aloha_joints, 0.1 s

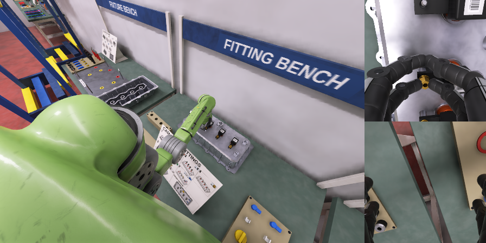R joints 78 -54 96 67 126 140 -16, 147 -493 168, 0 0 -100, 42 91 0, 126, tips 18 -74 147, 18 74 147, -18 74 147, -18 -74 147. L joints 4 -3 63 41 39 -113 -156, 576 229 101, 14 -2 -99, 98 -15 14, 0, tips 19 5 145, 18 -5 145, -18 -11 145, -18 12 146. Torso joints 841. Base. Head 38 53. Camera 92 46 806, 47 37 -80, 61 -79 0
[0.077, -0.058, 1.097, 0.712, 0.673, -1.969, -2.718, 0.00, 0.019, 0.005, 0.145, 0.018, -0.005, 0.145, -0.018, -0.011, 0.145, -0.018, 0.012, 0.146, 1.354, -0.949, 1.676, 1.176, 2.204, 2.439, -0.283, 1.00, 0.018, -0.074, 0.147, 0.018, 0.074, 0.147, -0.018, 0.074, 0.147, -0.018, -0.074, 0.147, 0.841, 0.000, 0.000, 0.000, 0.662, 0.925]

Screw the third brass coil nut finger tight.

[0.076, -0.063, 1.099, 0.715, 0.673, -1.966, -2.715, 0.00, 0.019, -0.002, 0.140, 0.018, 0.008, 0.137, -0.018, 0.005, 0.138, -0.018, -0.007, 0.136, 1.354, -0.949, 1.676, 1.175, 2.205, 2.439, -0.283, 1.00, 0.018, -0.074, 0.147, 0.018, 0.074, 0.147, -0.018, 0.074, 0.147, -0.018, -0.074, 0.147, 0.841, 0.000, 0.000, 0.000, 0.659, 0.924]
